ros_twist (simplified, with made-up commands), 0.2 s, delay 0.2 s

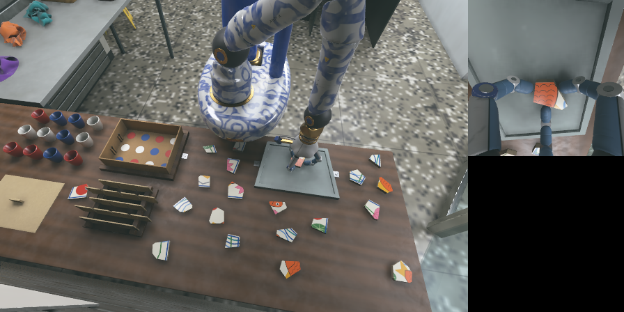R 224 273 16, 3 0 -100, -84 54 -3, 45, tips 0 -30 132, 27 15 132, -27 15 132. Base. Camera 684 108 753, -52 -8 -85, -15 99 0

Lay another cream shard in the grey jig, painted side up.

twist: {linear: {x: 0.001, y: 0.001, z: 0.085}, angular: {x: 0.00, y: 0.00, z: -0.04}}
gripper: {position: 0.059}
thumb: {thumb_x: 0.000, thumb_y: -0.020, thumb_z: 0.020}
index: {index_x: 0.015, index_y: 0.010, index_z: 0.018}
middle: {middle_x: -0.015, middle_y: 0.010, middle_z: 0.018}
cmd_vel: {linear: {x: 0.000, y: 0.000}, angular: {z: 0.00}}
